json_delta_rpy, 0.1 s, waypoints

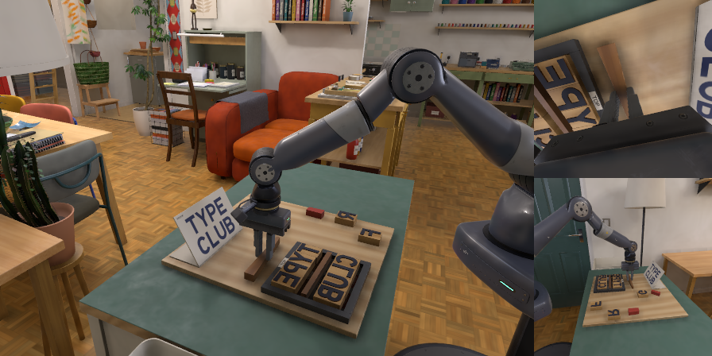R 630 -152 42, 0 0 -100, 80 -60 0, 17. Base. Camera 781 550 540, -20 -90 -39, -98 21 2

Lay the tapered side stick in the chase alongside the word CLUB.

{"arm": {"position": {"x": -2.8, "y": 2.0, "z": 15.2}, "rotation": {"roll": -0.1, "pitch": -0.2, "yaw": -0.2}, "grip": 0.09}, "base": {"forward": -0.3, "left": -0.2, "turn_left": 0.0}}
